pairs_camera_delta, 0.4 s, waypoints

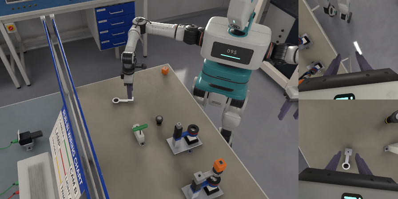R -112 -38 1482, -1 68 73, -2 73 -68, 58. L 613 74 1101, -1 69 73, 100 -4 6, 60. Base. Camera 1135, 1 -69 -73

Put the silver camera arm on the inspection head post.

R: position x=-2 y=+34 z=+36 rotation rx=+0.0 ry=-0.3 rz=-0.4 | L: position x=+0 y=+0 z=+0 | base forward=+0 left=+0 turn_left=+0.0
